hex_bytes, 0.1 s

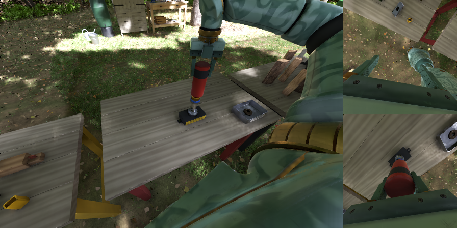R 123 244 439, 1 100 0, 100 -1 -9, 58. L -535 86 -151, 0 100 0, 83 0 56, 110. Base. Head -34 49. Camera 532, 0 75 66, 100 0 0

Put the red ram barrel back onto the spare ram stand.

8037FE841800800800953800800800800800800000800800800800800
